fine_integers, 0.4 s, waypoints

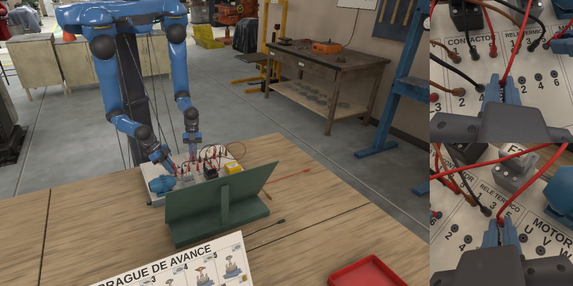R 481 -199 77, 58 22 -78, 37 -93 0, 10. L 477 -64 81, 46 -43 -77, -68 -73 0, 10. Base. Camera 1352 -808 846, -60 62 -51, 73 69 -2
48085,-19859,7665,-28096,-5346,-9772,1022,47746,-6436,8128,25552,-10122,9153,994,0,0,0

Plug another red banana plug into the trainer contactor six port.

48105,-19854,7289,-28151,-5360,-9625,0,47733,-6407,7655,25564,-10129,9111,0,-12,3,1
